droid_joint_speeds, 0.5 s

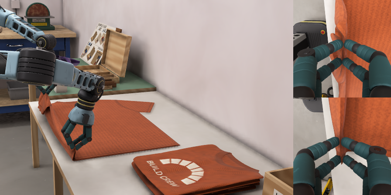R joints 98 51 -116 102 104 -81 46, 399 -232 51, -30 0 -95, 95 0 -30, 0, tips 19 -11 129, 19 6 127, -19 8 128, -19 -8 128. L joints -45 119 33 119 -76 69 45, 391 286 105, -6 0 -100, 100 0 -6, 0, tips 19 10 129, 19 -6 128, -19 -7 128, -19 8 128. Torso joints 665. Base. Camera 114 -1505 599, 38 88 -28, 92 -39 3

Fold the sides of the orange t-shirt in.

[0.01, 0.02, 0.00, 0.02, 0.00, 0.00, 0.00, 1.00, 0.000, 0.000, 0.000, 0.000, 0.000, 0.000, 0.000, 0.000, 0.000, 0.000, 0.000, 0.000, 0.03, -0.02, -0.01, 0.03, -0.02, 0.01, 0.02, 1.00, 0.000, 0.000, 0.000, 0.000, 0.000, 0.000, 0.000, 0.000, 0.000, 0.000, 0.000, 0.000, 0.000, 0.052, 0.000, 0.000]
